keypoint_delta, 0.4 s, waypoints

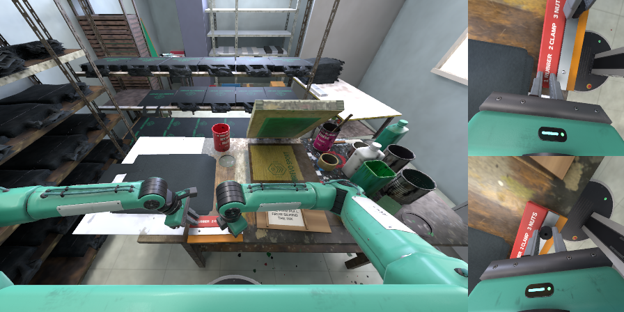R -9 581 214, 1 100 0, 58 -1 -81, 27. L -148 590 248, 42 91 1, 1 0 -100, 14. Base. Head 0 45. Camera 625, 0 71 71, 100 0 0

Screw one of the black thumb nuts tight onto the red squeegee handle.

R499502500514499478483499521 L500510500499501504499501495 B500500500
